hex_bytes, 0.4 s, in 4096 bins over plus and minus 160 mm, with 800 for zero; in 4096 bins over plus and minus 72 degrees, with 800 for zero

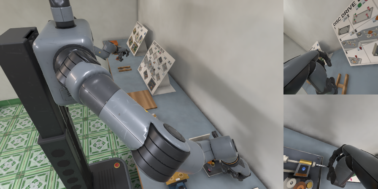R 376 680 353, -8 100 4, 99 8 -11, 0, tips 17 38 107, 24 51 109, 6 44 66, -13 41 59. L -146 564 1274, 11 94 33, -53 33 -78, 20, tips 17 -21 108, 26 -71 109, 6 -44 74, -13 -40 66. Base. Camera 714, 0 60 80, 100 0 0

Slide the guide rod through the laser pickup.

82A7F380B800800800FFF8008008007FF7EF7F780080080E7FE80080E800800800800800800CA2800800800800800800800800800800800800800800800
